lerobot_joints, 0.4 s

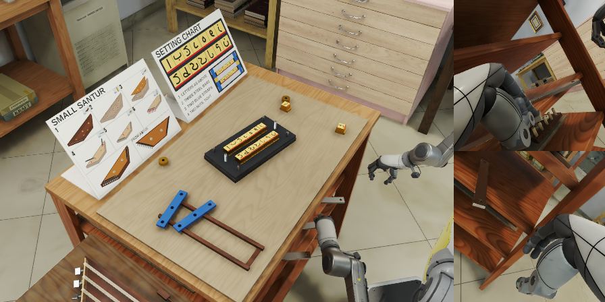R joints 32 103 -95 128 -33 -31 124, 393 -429 506, 9 1 -100, 99 8 9, 41, tips 14 23 134, 26 79 135, 7 80 135, -11 43 71. L joints 6 15 -53 106 -5 -18 27, 489 -113 476, 36 -59 -72, -54 49 -68, 0, tips 22 -48 87, 18 -55 135, 7 -47 81, -11 -43 72. Torso joints 397. Base. Camera 222 919 1843, 41 -59 -70, -82 -57 0
{"right_j1.pos": 31.9, "right_j2.pos": 102.8, "right_j3.pos": -94.8, "right_j4.pos": 128.3, "right_j5.pos": -33.3, "right_j6.pos": -30.6, "right_j7.pos": 123.7, "right_grip.pos": 39, "right_thumb_x.pos": 13.9, "right_thumb_y.pos": 22.5, "right_thumb_z.pos": 134.3, "right_index_x.pos": 25.7, "right_index_y.pos": 79.0, "right_index_z.pos": 135.3, "right_middle_x.pos": 7.3, "right_middle_y.pos": 79.5, "right_middle_z.pos": 135.2, "right_ring_x.pos": -10.7, "right_ring_y.pos": 43.1, "right_ring_z.pos": 71.2, "left_j1.pos": 6.3, "left_j2.pos": 14.9, "left_j3.pos": -53.4, "left_j4.pos": 106.4, "left_j5.pos": -5.2, "left_j6.pos": -18.1, "left_j7.pos": 27.5, "left_grip.pos": 0, "left_thumb_x.pos": 22.5, "left_thumb_y.pos": -47.6, "left_thumb_z.pos": 86.7, "left_index_x.pos": 18.0, "left_index_y.pos": -54.8, "left_index_z.pos": 135.3, "left_middle_x.pos": 6.7, "left_middle_y.pos": -47.2, "left_middle_z.pos": 80.6, "left_ring_x.pos": -10.6, "left_ring_y.pos": -43.2, "left_ring_z.pos": 71.8, "t1.pos": 396.7, "forward.pos": 0.0, "left.pos": 0.0, "turn_left.pos": 0.0}

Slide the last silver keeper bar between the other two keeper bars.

{"right_j1.pos": 31.8, "right_j2.pos": 102.3, "right_j3.pos": -95.3, "right_j4.pos": 130.1, "right_j5.pos": -31.3, "right_j6.pos": -33.4, "right_j7.pos": 122.4, "right_grip.pos": 39, "right_thumb_x.pos": 13.8, "right_thumb_y.pos": 22.9, "right_thumb_z.pos": 134.0, "right_index_x.pos": 25.6, "right_index_y.pos": 79.2, "right_index_z.pos": 135.2, "right_middle_x.pos": 7.2, "right_middle_y.pos": 78.8, "right_middle_z.pos": 135.2, "right_ring_x.pos": -10.8, "right_ring_y.pos": 43.3, "right_ring_z.pos": 70.9, "left_j1.pos": 6.3, "left_j2.pos": 14.8, "left_j3.pos": -53.6, "left_j4.pos": 107.2, "left_j5.pos": -5.4, "left_j6.pos": -19.0, "left_j7.pos": 27.6, "left_grip.pos": 0, "left_thumb_x.pos": 22.4, "left_thumb_y.pos": -48.2, "left_thumb_z.pos": 87.2, "left_index_x.pos": 18.2, "left_index_y.pos": -55.9, "left_index_z.pos": 135.1, "left_middle_x.pos": 6.8, "left_middle_y.pos": -47.2, "left_middle_z.pos": 80.5, "left_ring_x.pos": -10.6, "left_ring_y.pos": -43.2, "left_ring_z.pos": 71.7, "t1.pos": 396.6, "forward.pos": -0.1, "left.pos": -0.1, "turn_left.pos": 0.0}
